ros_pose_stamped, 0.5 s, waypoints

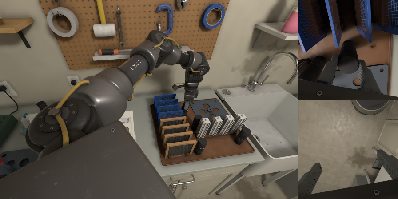R 342 -390 1238, 0 0 -100, 0 100 0, 110. L 620 409 995, 0 0 -100, 76 65 0, 38. Base. Head 54 43. Camera 99 67 1586, 43 59 -69, 81 -59 0
right_pose: {position: {x: 0.3416, y: -0.3903, z: 1.2377}, orientation: {x: 0.000, y: -1.000, z: 0.000, w: 0.001}}
right_gripper: {position: 0.1100}
left_pose: {position: {x: 0.6200, y: 0.4092, z: 0.9947}, orientation: {x: 0.420, y: 0.907, z: 0.000, w: 0.001}}
left_gripper: {position: 0.0384}
base: {forward: 0.0000, left: 0.0000, turn_left: 0.000}
head: {pan: 0.944, tilt: 0.755}

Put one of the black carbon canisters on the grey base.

right_pose: {position: {x: 0.3411, y: -0.3905, z: 1.2379}, orientation: {x: 0.000, y: -1.000, z: 0.000, w: 0.000}}
left_pose: {position: {x: 0.6207, y: 0.4094, z: 1.1086}, orientation: {x: 0.420, y: 0.908, z: 0.000, w: 0.002}}
left_gripper: {position: 0.0282}
head: {pan: 0.942, tilt: 0.755}
